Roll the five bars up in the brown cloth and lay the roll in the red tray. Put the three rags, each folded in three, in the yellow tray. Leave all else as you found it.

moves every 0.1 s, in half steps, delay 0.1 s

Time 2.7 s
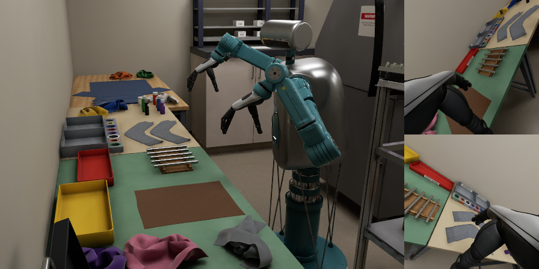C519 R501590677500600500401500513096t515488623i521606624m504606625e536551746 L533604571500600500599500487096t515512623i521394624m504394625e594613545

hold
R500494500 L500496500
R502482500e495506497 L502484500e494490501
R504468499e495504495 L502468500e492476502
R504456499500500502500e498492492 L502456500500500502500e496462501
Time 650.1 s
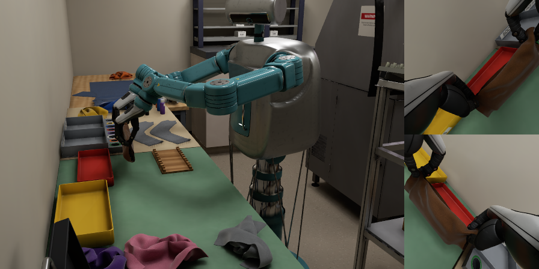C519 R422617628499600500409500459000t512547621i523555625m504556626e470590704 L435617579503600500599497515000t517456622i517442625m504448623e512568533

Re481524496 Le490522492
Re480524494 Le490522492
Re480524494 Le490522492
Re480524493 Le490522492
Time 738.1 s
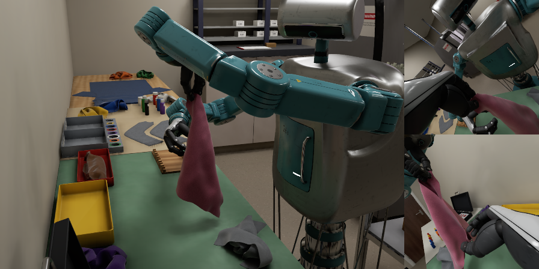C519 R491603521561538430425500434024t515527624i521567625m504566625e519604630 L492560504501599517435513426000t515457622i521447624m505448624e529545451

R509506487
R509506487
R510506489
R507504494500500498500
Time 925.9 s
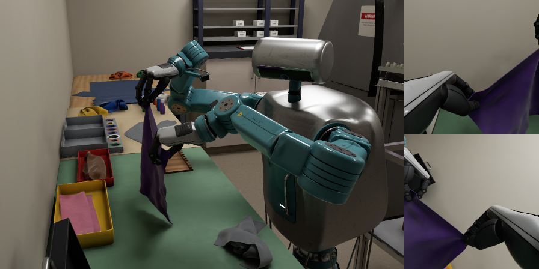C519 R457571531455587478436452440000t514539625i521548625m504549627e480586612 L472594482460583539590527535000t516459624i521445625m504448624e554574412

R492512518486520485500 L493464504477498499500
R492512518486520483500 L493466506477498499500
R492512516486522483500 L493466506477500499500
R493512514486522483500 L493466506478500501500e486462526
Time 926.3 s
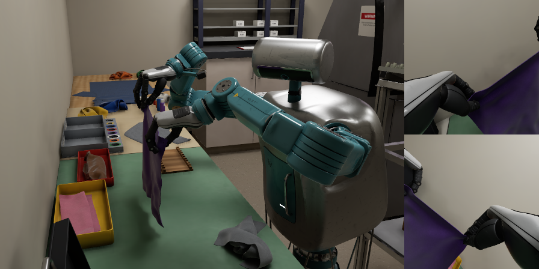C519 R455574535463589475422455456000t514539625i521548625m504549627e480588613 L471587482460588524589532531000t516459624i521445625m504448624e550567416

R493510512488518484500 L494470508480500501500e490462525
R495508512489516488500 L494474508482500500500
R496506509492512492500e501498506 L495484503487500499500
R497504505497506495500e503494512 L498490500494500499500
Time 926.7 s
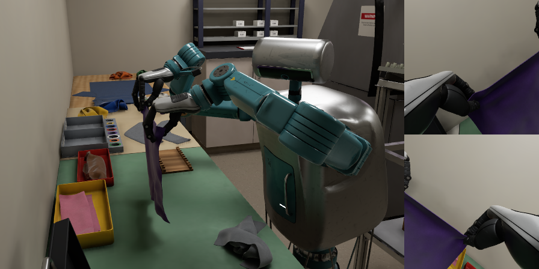C519 R454576538469591471412461472000t514539625i521548625m504549627e480590613 L469580483460591510589537526000t516459624i521445625m504448624e547559422

hold
L500498500
hold
hold
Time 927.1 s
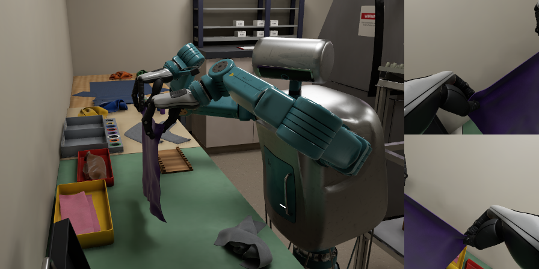C519 R454576538471591470411463475000t514539625i521548625m504549627e481589614 L469579483460591508590537525000t516459624i521445625m504448624e546558423

hold
L500500500498500500500
hold
hold
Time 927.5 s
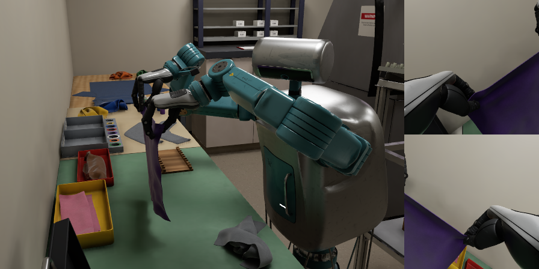C519 R454576538471591470411463475000t514539625i521548625m504549627e481589614 L469579483460591507589537525000t516459624i521445625m504448624e546558423

hold
hold
hold
hold
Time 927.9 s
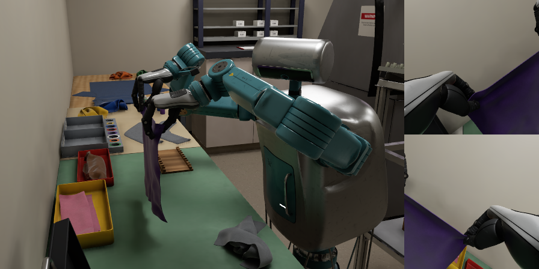C519 R454576538470591470411463475000t514539625i521548625m504549627e481589614 L469579483460591507589537524000t516459624i521445625m504448624e546558423

hold
hold
hold
hold
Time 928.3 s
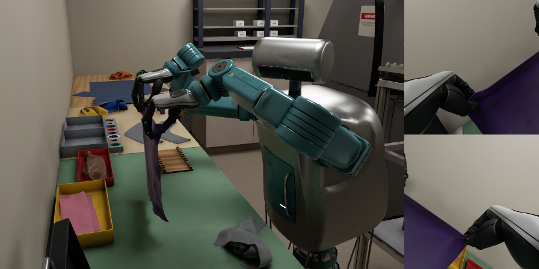C519 R454576538471591470411463475000t514539625i521548625m504549627e481589614 L469579483460591507589537524000t516459624i521445625m504448624e546558423

hold
hold
hold
hold
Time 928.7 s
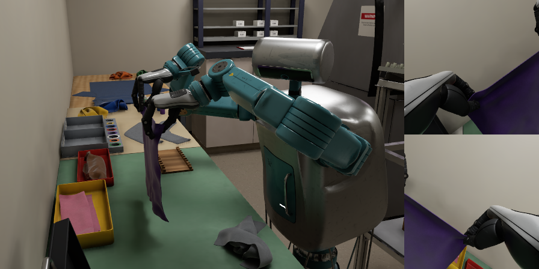C519 R454576538471591470411463475000t514539625i521548625m504549627e481589614 L469579483460591507589537524000t516459624i521445625m504448624e546558423

hold
hold
hold
hold
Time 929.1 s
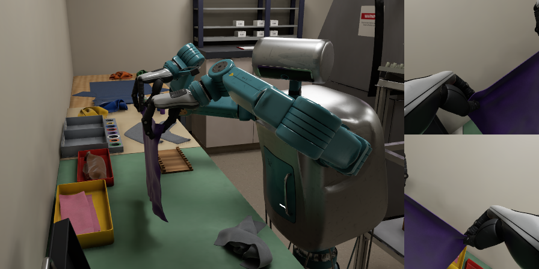C519 R454576538471591470411463475000t514539625i521548625m504549627e481589614 L469579483460591507589537524000t516459624i521445625m504448624e546558423

R496498501 L496498499
R488496503 L488498501
R474492504 L474494504
R461488507 L462492505
R450486508 L452490505
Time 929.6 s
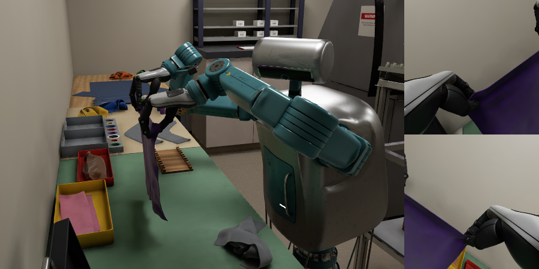C519 R451576539471591471411463475000t514539625i521548625m504549627e481589614 L466578484460591507589537524000t516459624i521445625m504448624e545558424

R446486507 L444488507
R442486506 L442488506
R440490506 L441490504
R439494504 L438494500
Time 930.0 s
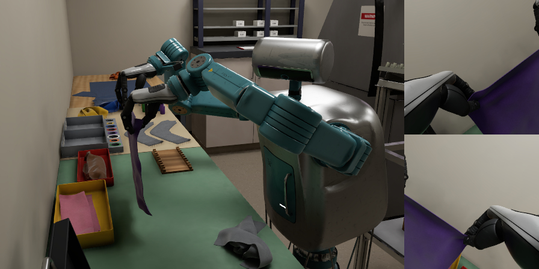C519 R440573540471591471410463475000t514539625i521548625m504549627e481588614 L455576485460592507590537524000t516459624i521445625m504448624e538558430

R438496500 L436498501e473500531
R436498499 L436498499
R436498501 L438498498
R436498501 L436500499
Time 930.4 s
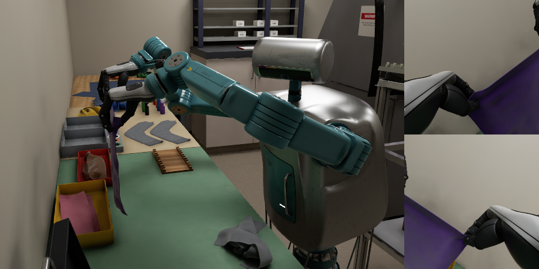C519 R426572540471591471410463475000t514539625i521548625m504549627e480587611 L441575485461592507590537524000t516459624i521445625m504448624e532558436

R436498499 L436500497
R436500499 L437498497
R440502498 L439500496
R445502495 L445502495
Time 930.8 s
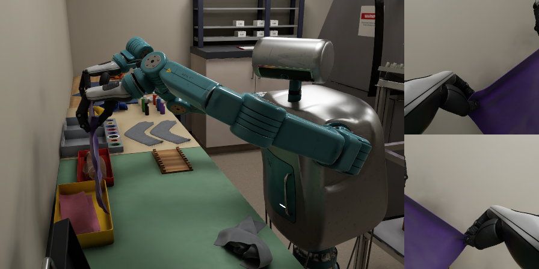C519 R413571540471591471410464475000t514539625i521548625m504549627e479585606 L428575485461592507590537524000t516459624i521445625m504448624e525561445

R451504493 L451506491
R457506492 L456506490
R459506491 L458506489
R461506491 L460508489
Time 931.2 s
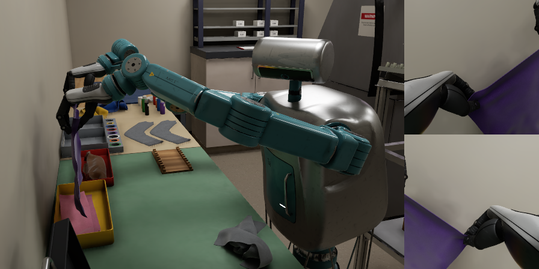C519 R402572539471591471410463475000t514539625i521548625m504549627e479583599 L417576484461592507590537524000t516459624i521445625m504448624e520563454

R464508488 L464508488
R469510489 L469508489
R473510492 L473510490
R478512495 L478512493
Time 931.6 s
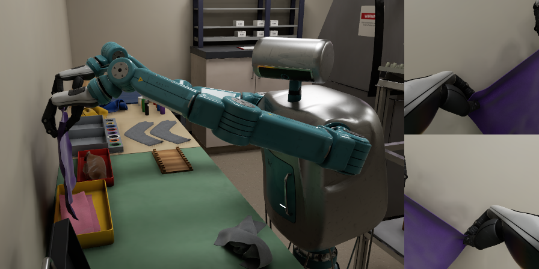C519 R394574537471591470410463475000t514539625i521548625m504549627e479580593 L410578482460592507590537524000t516459624i521445625m504448624e517566463

R483514496 L482514494
R487514497 L486514495
R491516498 L491516498
R496516499 L494516499
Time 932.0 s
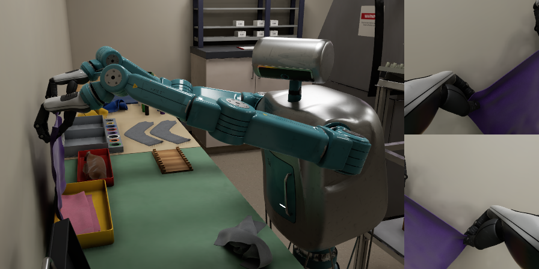C519 R390577535471591470411463475000t514539625i521548625m504549627e479579589 L406581481460591507590537524000t516459624i521445625m504448624e515568470

R498518500 L496518499
R498516500 L498516499
R498514500 L500514498
R500510500 L500510500
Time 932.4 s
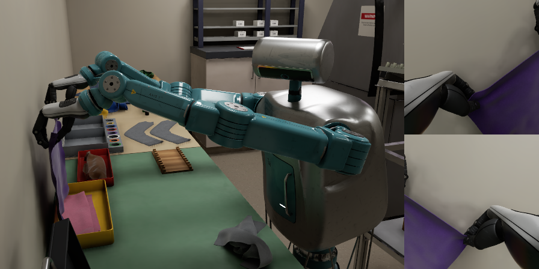C519 R390581535471591470411463475000t514539625i521548625m504549627e479582590 L405584480460591507589537524000t516459624i521445625m504448624e514570469

R500506502 L500506500
hold
R500500500
hold
